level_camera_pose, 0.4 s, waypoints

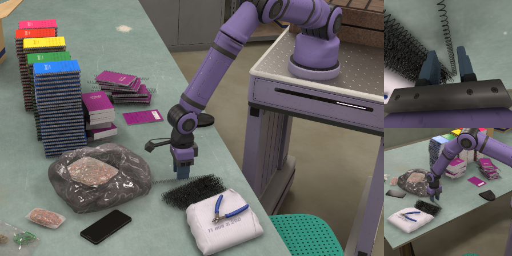R 8 1035 1540, 1 100 0, -27 0 96, 32. Camera 1074, 2 49 87, 100 -4 0
R502759635501600500473500596032

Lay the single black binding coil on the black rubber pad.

R501765635501600500474500596032
